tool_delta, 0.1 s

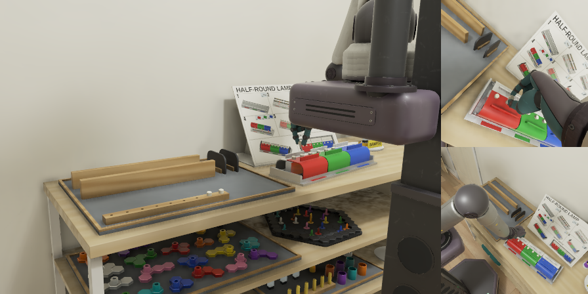R 250 251 1223, 0 100 -1, -61 1 79, 1, tips 15 35 125, 16 58 125, 6 44 64, -10 41 58, -22 41 52. Base. Camera 369, 0 22 98, 100 -1 0

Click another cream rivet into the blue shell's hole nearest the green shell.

R430503499500500499499t501509497i501492498m500500500r500500500l500500500 B500500500
